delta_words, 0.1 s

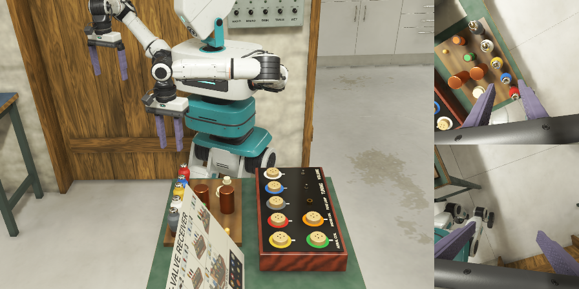R -443 579 1599, 0 100 0, -87 0 49, 128. L -178 684 1202, 0 100 1, -92 0 39, 48. Base. Camera 1724, -2 50 87, 100 5 0

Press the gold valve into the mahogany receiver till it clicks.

R right 0 tipaway 0 L right 10 down 39 near 27 ccw 2 B500500500
